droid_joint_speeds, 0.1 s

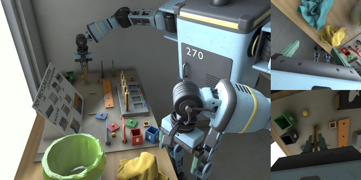R joints 84 81 -101 58 -75 62 -86, 334 -728 118, 1 0 -100, -86 51 -1, 19. L joints 92 37 -74 86 80 -98 47, 535 227 269, 0 0 -100, 0 -100 0, 110. Torso joints 490. Base. Camera 908 465 771, -55 -64 -54, -76 65 1

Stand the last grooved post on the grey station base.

[0.08, 0.09, 0.04, 0.11, -0.09, 0.09, 0.05, 1.00, 0.00, 0.00, 0.00, 0.01, 0.00, 0.00, 0.00, 0.00, 0.000, 0.000, 0.000, 0.00]
